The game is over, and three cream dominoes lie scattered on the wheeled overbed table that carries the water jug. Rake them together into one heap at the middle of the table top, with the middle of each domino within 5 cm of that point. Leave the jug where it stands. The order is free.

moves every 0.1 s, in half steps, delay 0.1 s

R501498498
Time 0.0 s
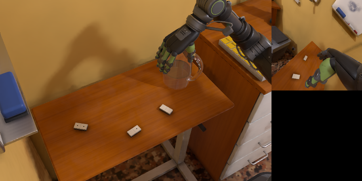C548 R530661423500600500412500452083t516498613i525600610m507602614r489602610l471598591e605668450

R480500488497504503500t500506500i500495502m500494500r500494501l501496502
R447504475494512509500t500512500i500490503m500488500r500489501l501492504
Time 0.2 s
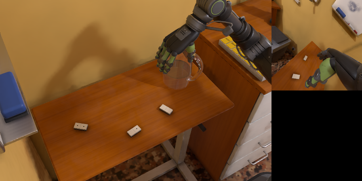C548 R530661423500600500412500452083t516498613i525600610m507602614r489602610l471597591e605668450

R413510462490520514500i500490503m500488500r500489501
R395514453489526518500t500511500i500490502m500488500r500488500l500493503
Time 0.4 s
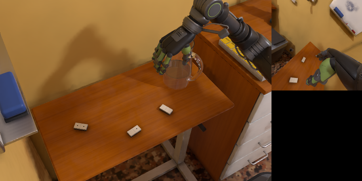C548 R525661421497600497410496456072t516506614i525594612m507594614r489593611l472593593e604668450

R389518451487528519500t500511500i500489502m500488500r500488500l500492503
R389522449485526519500t500511500i500490501m500488500r500488500l500492503
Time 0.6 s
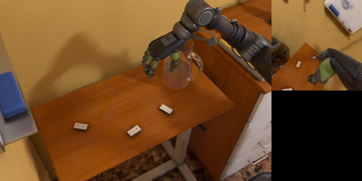C548 R512663415490599493407488466057t516513614i525587613m506586614r489585611l472587596e599666449

R389530451483526518500t500510500i500491501m500488500r500488500l500493502
R389538451483526516500t500509500i500490501m500488500r500488500l501492502
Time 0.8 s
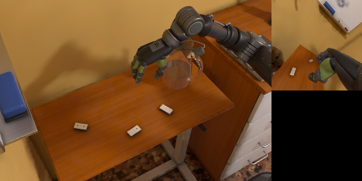C548 R504665412485598490405483472047t516518614i525582614m506580614r489580611l472584597e597665448

R391544452483526516500t500510500i500491500m500488500r500488500l501491502
R397550453483524516500t500511500i500490500m500488500r500489500l500492501
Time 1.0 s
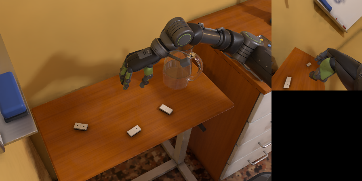C548 R490670406479597485404476484033t516524614i525574614m506571615r489570611l472578598e590663445

R400556456483524516500t500511500i500491500m500494500r500494500l500489501
R402562457483524516500t500510500i500491499m500495500r500496500l500490501
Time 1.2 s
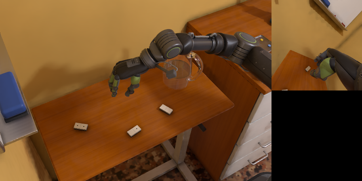C548 R480675402473595482405471492020t516531614i525569614m506565615r489565612l472572599e586662443

R404566457482522514500t501506498i500499500m500496499
R406572458482522514500t502516494i499494499m500494498
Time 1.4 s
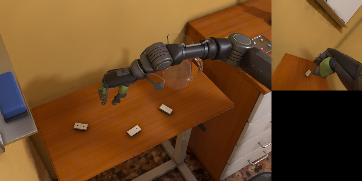C548 R471681398468592478406467501012t516536614i525565613m506563615r489564612l472567600e580661439

R409576461482520514500t500502500i500498500m500499500l500499500
R411580460482520514500t500507498i499496499m500499499l499500500
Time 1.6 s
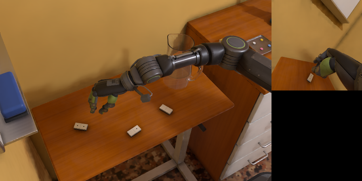C548 R462688394463590475407464509003t517543611i525563613m506560613r489563612l472564599e575661434

R411582461482520512500t501513495i499493498m500497499l500501500
R413582462482518512500t500498501i500499500m500501500e436532406
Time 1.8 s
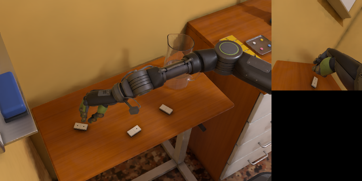C548 R453696390459587472409462517000t517545611i524559612m506560613r489563612l472564599e569662427

R422574467485516510500t499493503i501504501m500502501l500501500e446544402
R436566470485514508500e455544399
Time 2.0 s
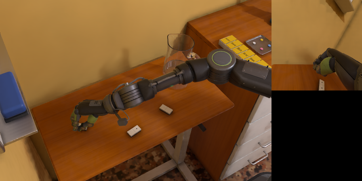C548 R445704387455584470411461524001t517543612i524560612m507561614r489563612l473564599e563666418

R458542480490510506500m500502501
R480518490495506505500
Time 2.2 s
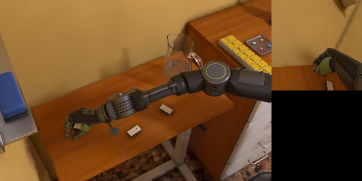C548 R441708385453582468412460528007t516539613i525562613m507562614r489563612l472563599e561668413

Rt500499500
hold
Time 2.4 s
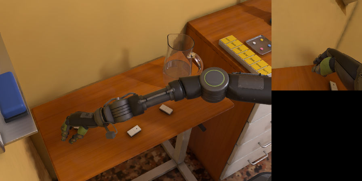C548 R440709384452581468413460529008t516538613i525563613m507562614r489563612l472563599e559669408

R502498501
R502506501
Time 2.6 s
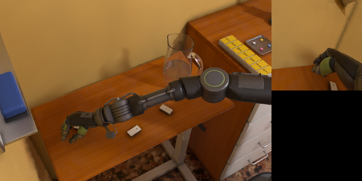C548 R440709384451581468413460530008t516538613i525563613m507563614r489563612l472563599e559670408

R503532505
R504556509
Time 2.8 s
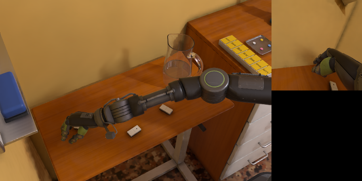C548 R440711385451581468413460530009t516538613i525563613m507563614r489563612l472563599e559670407

R503554513500502500500
R505532514500504500500
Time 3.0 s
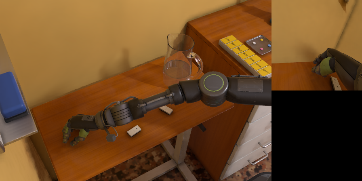C548 R440716385451581468413460530009t516538613i525563613m507563614r489563612l472563599e559672406

R508512523502508501500
R513502530500510500500
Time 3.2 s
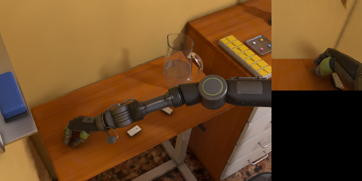C548 R440719388451581470414460532009t516538613i525563613m507563614r489563612l472563599e559674405

R516498542500516500500
R519496551501520496500
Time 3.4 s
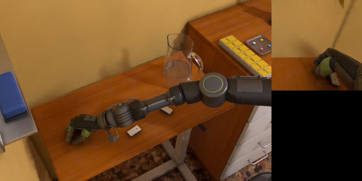C548 R441719390450581471415460534008t516538613i525563613m507563614r489563612l472563599e560674407

R525496561507512489500t500499500
R526496563512500478500
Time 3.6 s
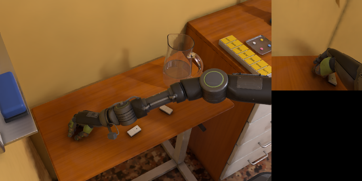C548 R442719395449582475417461540008t516538613i525563613m507563614r489563612l472563599e561674411

R527498561514488471500
R528498551515482469500
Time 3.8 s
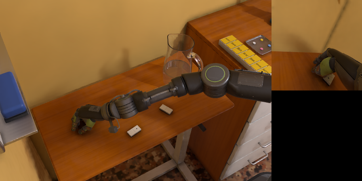C548 R445720403458588478412467536009t516538613i525563613m507563614r489563612l472563599e562670416

R529498545517482467500
R534498542519488468500
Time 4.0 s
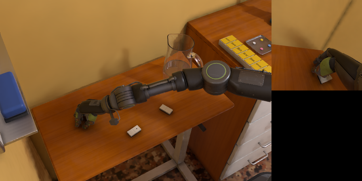C548 R447720407466592480409473530009t516538613i525563613m507563614r489563612l472563599e563670416

R538498543519500470500
R543498547518514472500
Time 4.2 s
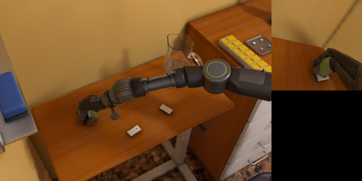C548 R452720412479597486405483526009t516538613i525563613m507563614r489563612l472563599e563668417

R546496544515526475500
R549498542515532477500
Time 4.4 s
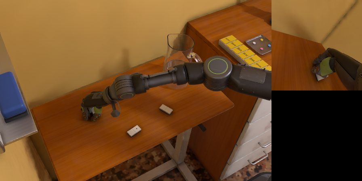C548 R456720417487599493406490533009t516538613i525563613m507563614r489563612l472563599e564666419

R550498538512534478500
R550498536510536480500e506494510
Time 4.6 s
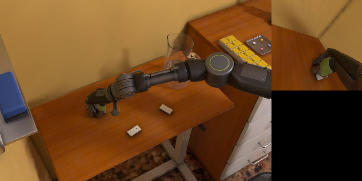C548 R460720421493600498410495542009t516538613i525563613m507563614r489563612l472563599e565664421

R550496530509536482500e506496508
R550496528507536481500e503498505
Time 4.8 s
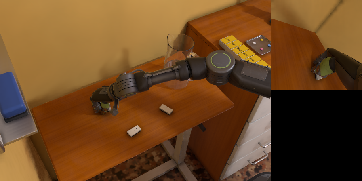C548 R465720424499600501415499553009t516538613i525563613m507563614r489563612l472563599e566664422

R550496524507538483500
R548498521505538483500
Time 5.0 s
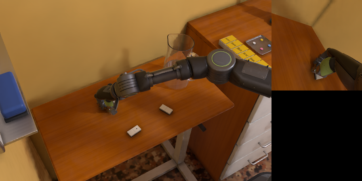C548 R470720427505600503422502562009t516538613i525563613m507563614r489563612l472563599e566663423

R545498518504538485500
R543496516504538486500
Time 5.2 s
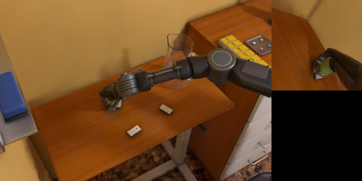C548 R473720428509600503428505570009t516538613i525563613m507563614r489563612l472563599e566663423

R542496513503538488500
R539496510503534490500
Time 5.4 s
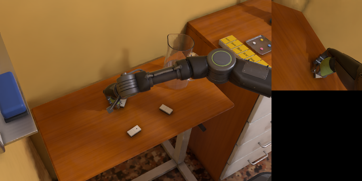C548 R478720430515599503440507580009t516538613i525563613m507563614r489563612l472563599e565662422

R529498506502528492500
R518496503502520494500
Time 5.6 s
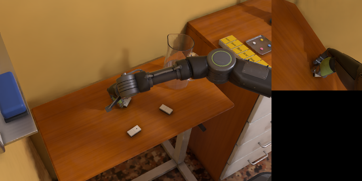C548 R481720431518598502449508585009t516538613i525563613m507563614r489563612l472563599e565662422

R502488499
R491482495
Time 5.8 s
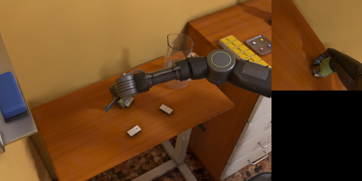C548 R482719431519598501453508588009t516538613i525563613m507563614r489563612l472563599e564662420

R491484495500500500500
hold
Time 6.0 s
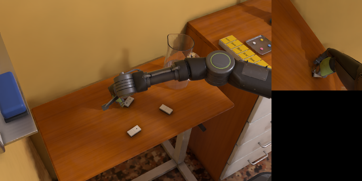C548 R481718431519598501453509588009t516538613i525563613m507563614r489563612l472563599e563662418

hold
hold
hold
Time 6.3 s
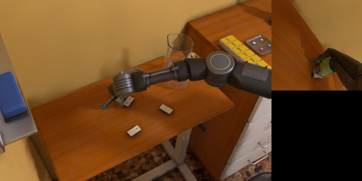C548 R480718431519598501453508588009t516538613i525563613m507563614r489563612l472563599e563662418

hold
R502496499
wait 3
